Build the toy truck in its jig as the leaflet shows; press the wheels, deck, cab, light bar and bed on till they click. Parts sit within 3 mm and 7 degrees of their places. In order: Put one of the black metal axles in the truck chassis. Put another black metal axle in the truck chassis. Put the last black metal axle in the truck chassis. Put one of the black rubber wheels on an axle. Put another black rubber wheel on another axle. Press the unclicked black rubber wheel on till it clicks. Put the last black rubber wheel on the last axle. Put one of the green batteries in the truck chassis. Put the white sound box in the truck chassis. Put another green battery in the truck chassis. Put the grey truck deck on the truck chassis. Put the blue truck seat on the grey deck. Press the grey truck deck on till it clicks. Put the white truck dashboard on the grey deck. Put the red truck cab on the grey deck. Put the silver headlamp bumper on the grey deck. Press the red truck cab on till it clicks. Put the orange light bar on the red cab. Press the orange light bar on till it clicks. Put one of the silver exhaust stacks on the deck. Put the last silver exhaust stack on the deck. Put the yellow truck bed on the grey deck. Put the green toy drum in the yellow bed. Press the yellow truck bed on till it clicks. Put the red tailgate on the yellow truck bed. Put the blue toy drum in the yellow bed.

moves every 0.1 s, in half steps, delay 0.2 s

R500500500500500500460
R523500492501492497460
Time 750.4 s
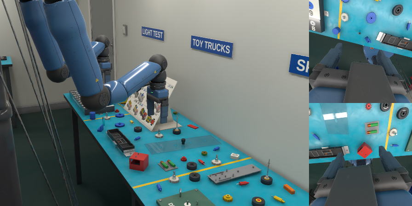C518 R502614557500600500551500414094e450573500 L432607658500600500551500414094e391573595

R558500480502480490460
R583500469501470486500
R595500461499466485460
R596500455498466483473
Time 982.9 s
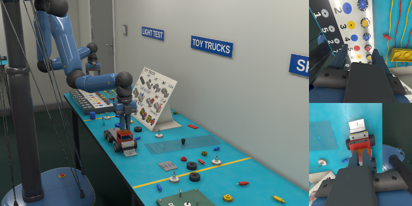C518 R467638582500600500409500459014e403590629 L397631774501600500600500509065e328594740

hold
hold
R497506499
R497482504
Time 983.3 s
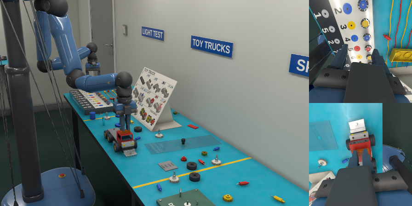C518 R467638582501600499409500459014e403590629 L397631774501600500600499509065e328594740

R496460522
R491452548501498502500
R480480577504498503500
R472512597505498504530
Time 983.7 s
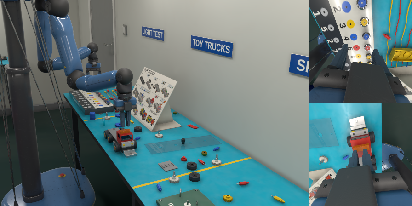C518 R466631587499600500409500458014e402591631 L398631773500600500600500508065e328595740

R466526602504498507500
R461528600504498507500
R453524598506498506500
R446520595505498504500
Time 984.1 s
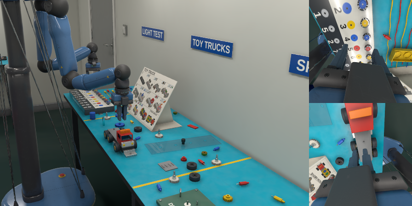C518 R458635609495600503410497457018e391594641 L397631773500600500600500509065e328595740

R443518592503498505500
R443516592
R452518596497500499500
R462522598495502496500
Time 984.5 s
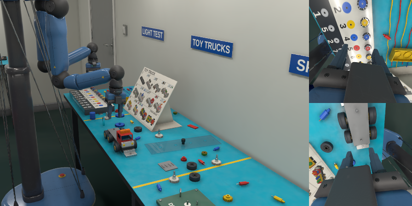C518 R446639630492600504411494455044e375595647 L397631773500600500600500509065e328595740

R458522595496502493500
R452520592498502492500
R448516580498502492500
R450512563500502491500
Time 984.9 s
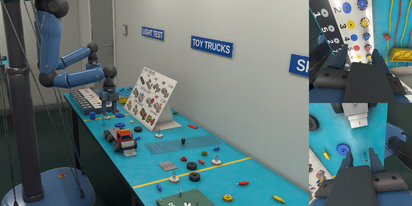C518 R436644651496600500410496457044e359592644 L397631773500600500600500509065e328595740

R471506536
R492502511
hold
hold
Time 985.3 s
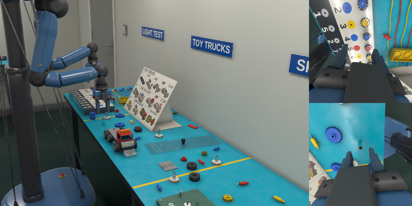C518 R429645660500600500409500457044e353590637 L397631773500600500600500509065e328595740

R501500502
hold
R498514501500498500482
R498538501
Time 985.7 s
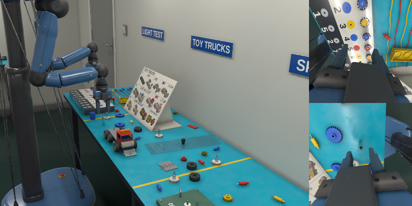C518 R429645660500600500409500458044e353590637 L397631773500600500600500509065e328595740

R497548499
R498540501
R498524501
R500512500
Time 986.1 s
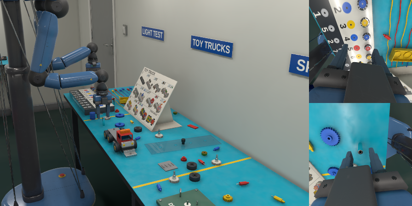C518 R429654660500600500410500457031e353590637 L397631773500600500600500509065e328595740

hold
R500502500
R500500500500500500474
hold
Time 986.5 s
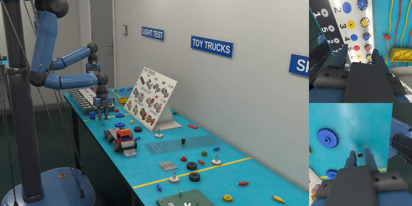C518 R429656660500600500410500457026e353590637 L397631773500600500600500509065e328595740

hold
hold
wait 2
R500474500
R503450496
